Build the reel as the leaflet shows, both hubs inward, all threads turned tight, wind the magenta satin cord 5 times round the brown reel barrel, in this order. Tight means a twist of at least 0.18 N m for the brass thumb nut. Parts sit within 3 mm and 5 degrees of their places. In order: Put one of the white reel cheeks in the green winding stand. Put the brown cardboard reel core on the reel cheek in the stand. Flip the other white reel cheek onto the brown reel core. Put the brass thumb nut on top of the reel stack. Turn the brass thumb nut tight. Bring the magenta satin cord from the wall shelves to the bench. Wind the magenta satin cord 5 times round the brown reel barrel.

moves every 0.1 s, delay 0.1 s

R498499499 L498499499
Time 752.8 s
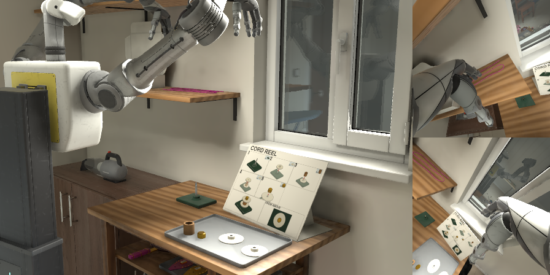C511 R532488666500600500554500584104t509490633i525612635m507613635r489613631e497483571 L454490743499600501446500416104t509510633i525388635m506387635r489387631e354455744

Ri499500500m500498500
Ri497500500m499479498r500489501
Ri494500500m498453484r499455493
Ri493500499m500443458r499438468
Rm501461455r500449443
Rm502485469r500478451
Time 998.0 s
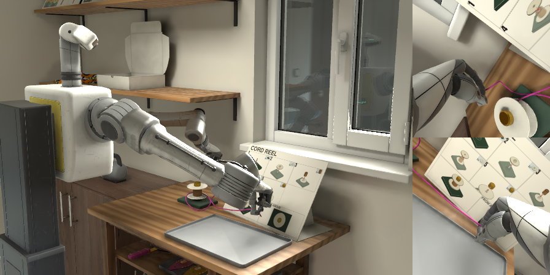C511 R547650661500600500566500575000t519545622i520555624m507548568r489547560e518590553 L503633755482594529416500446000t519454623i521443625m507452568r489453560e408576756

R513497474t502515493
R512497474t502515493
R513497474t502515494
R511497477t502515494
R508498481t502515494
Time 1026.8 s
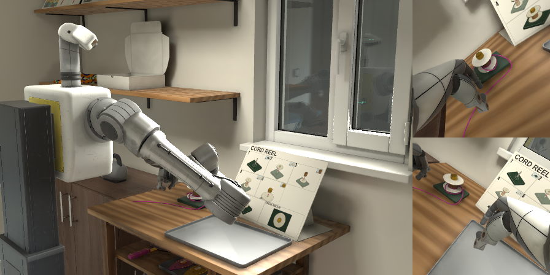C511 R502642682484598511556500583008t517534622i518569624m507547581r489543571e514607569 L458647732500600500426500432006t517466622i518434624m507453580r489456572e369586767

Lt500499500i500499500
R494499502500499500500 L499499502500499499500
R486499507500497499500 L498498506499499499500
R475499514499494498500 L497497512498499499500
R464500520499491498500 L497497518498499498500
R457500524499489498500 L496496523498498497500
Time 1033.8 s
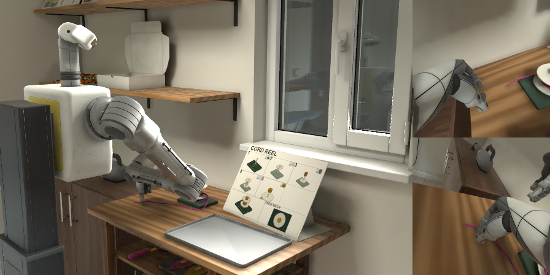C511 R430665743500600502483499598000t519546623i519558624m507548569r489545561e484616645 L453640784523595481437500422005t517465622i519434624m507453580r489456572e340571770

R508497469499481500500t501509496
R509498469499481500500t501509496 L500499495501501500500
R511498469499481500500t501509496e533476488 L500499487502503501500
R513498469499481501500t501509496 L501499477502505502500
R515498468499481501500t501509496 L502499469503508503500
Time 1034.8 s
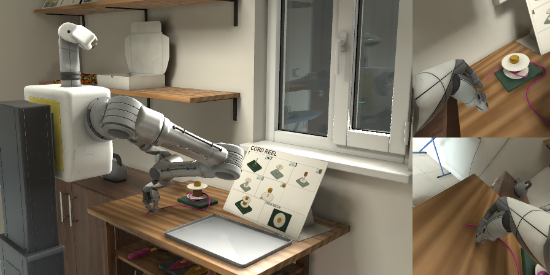C511 R445664710501600501423500564000t519546623i519558624m507548567r489547560e516593629 L454640760513598487421503438005t517465622i519434624m507453580r489456572e343572771

R524499470499485501500t501509496 L501500454505512504500
R527499470499486500500t501509496 L502500454505512504500
R528499470499486500500t501509496 L502500455505512504500
R529500471499486500500t501509496 L502500457505511504500
R530500472499487500500t501509496 L502499462504510504500
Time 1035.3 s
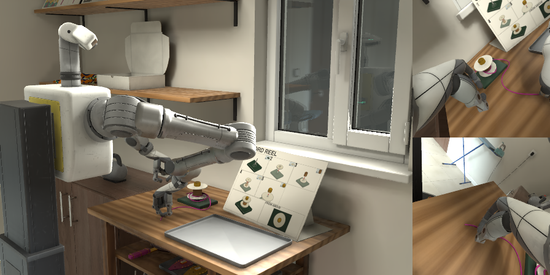C511 R459664695500600501409500541000t519546623i519558624m507548567r489547560e526574623 L454641736505600495410502457005t517465622i519434624m507453580r489456572e352576771

R527499475499488500500t501509496 L501500469503508503500e520510497
R520499480499490500500t501509496 L501499477502505502500
R512499487499494500500t501509496 L500499486501503501500
R505499494t501509496 L499499494
Rt501509496
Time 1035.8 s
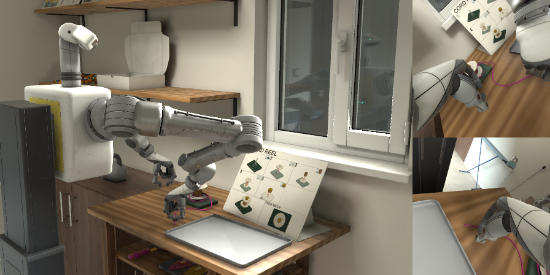C511 R470664685500600501403499525000t519546623i519558624m507548567r489547560e530567616 L455641724500600500406500467005t517465622i519434624m507453580r489456572e362579770

Rt501509496
R499499500499500500500t501509496
Rt501509496
Rt501509496
Rt501509496
R501501499t501509496
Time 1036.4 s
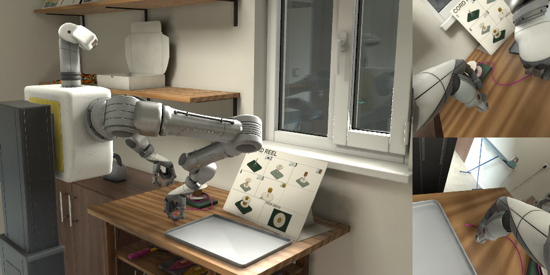C511 R470664685500600500403500525000t519546623i519558624m507548567r489547560e530567616 L455641724500600499406500467005t517465622i519434624m507453580r489456572e362580770

R503503499500499500500t501509496
R505504499500498500500t501509496
R506504499t501509496
R506503500500498499500t501509496
R505503500t501509496
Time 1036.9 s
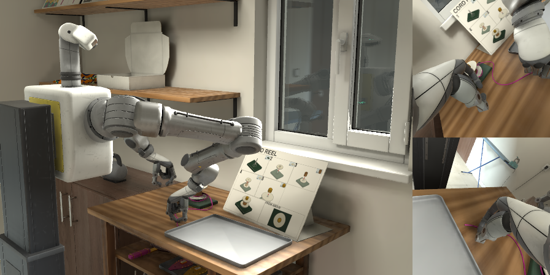C511 R473666685500600500403500522000t519546623i519558624m507548567r489547560e530569616 L455641724500600499406500467005t517465622i519434624m507453580r489456572e362580770

R504502500500499500500t501507497i502493496m500500501r500499501
Rt499499499i500499498m500500504r500498504
Rt498491499i499506499m500499510r500499506
Rt498488500i498509500m499500508r500497508
Ri499508501m499499507r500498507
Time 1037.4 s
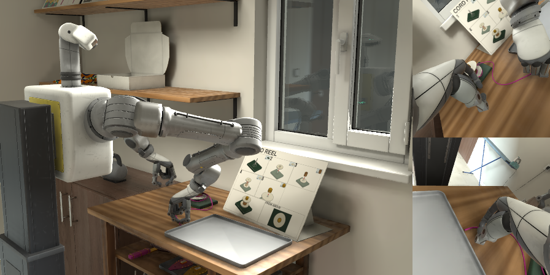C511 R474666686500600500402500521001t518539622i519564623m507547576r489545567e530569616 L455641724500600499406500467005t517465622i519434624m507453580r489456572e362580770

Rm500499504
Rm500500502
R499500499m500500501
hold
Rm500500501
Ri499501500
hold
R499496499e500496502
R499489499i500501501e501492502
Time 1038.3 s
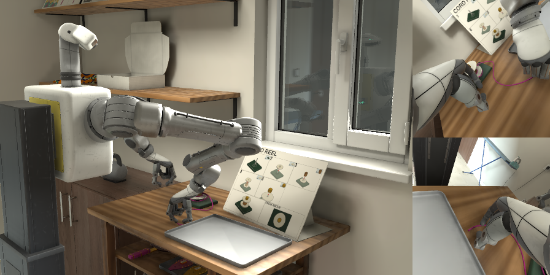C511 R474667685500600500402500521006t517534622i518567623m507547580r489543571e530569616 L455641724500600499406500467005t517465622i519434624m507453580r489456572e362580770

R500485499e502490500
R501485498500501500500
R502487497500505500500i500499500
R503489496500510501500
R504491495499514501500
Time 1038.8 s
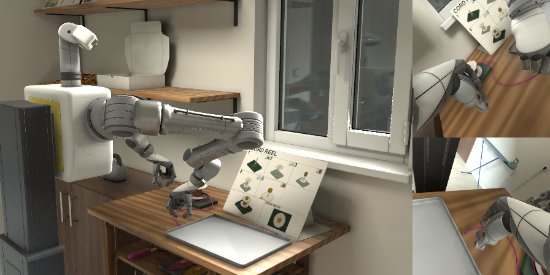C511 R474660685500600500403500525007t517534622i518568624m507547580r489543571e531564615 L455641724500600499406500467005t517465622i519434624m507453580r489456572e362580770

R506491494498517501500
R506491493499518501500
R506491493499518501500
R505491492499518501500e503493481
R505491493499518501500
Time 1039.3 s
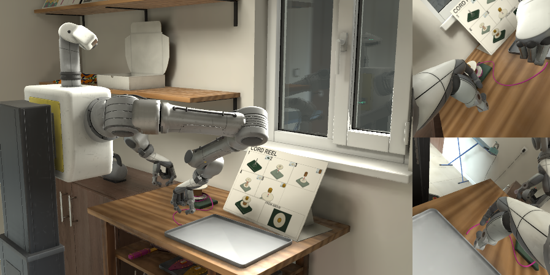C511 R478655682497600497417499556007t517534622i518568624m507547580r489543571e534558603 L455641724500600499406500467005t517465622i519434624m507453580r489456572e362580770

R505490493499518502500
R505491493499518502500
R506492493499518501500
R506493493499518501500
R505493493499519501500
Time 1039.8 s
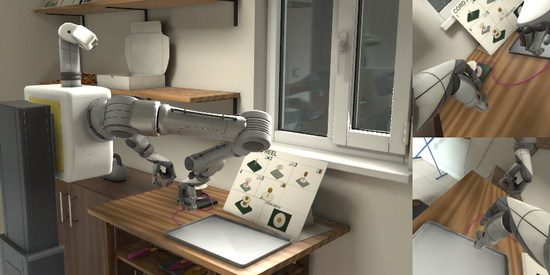C511 R481651679494600496438499578007t517534622i518568624m507547580r489543571e534562591 L455641724500600499406500467005t517465622i519434624m507453580r489456572e362580770

R505493493499519501500
R506494493499518501500
R506495493500518502500
R506495493500518502500
R505496493500518502500
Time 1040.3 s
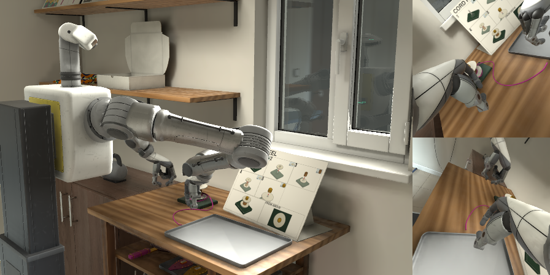C511 R485647676490599497468500595007t517534622i518568624m507547580r489543571e531570576 L455641724500600499406500467005t517465622i519434624m507453580r489456572e362580770

R505496493501518501500
R506497493501518501500
R505498493500518502500
R505499494500518502500
R505499494501518501500
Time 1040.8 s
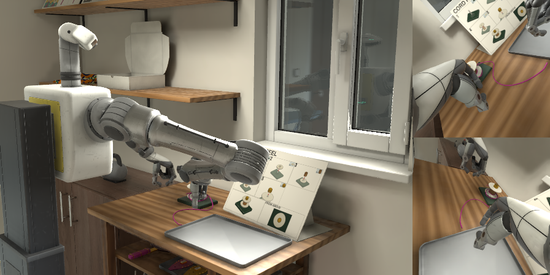C511 R488645672486599501502499600007t517534622i518568624m507547580r489543571e526578565 L455641724500600499406500467005t517465622i519434624m507453580r489456572e362580770

R505499493501518501500
R505499493500518501500e493511492
R505499493500518502500
R504499494500517502500
R504499494500516501500
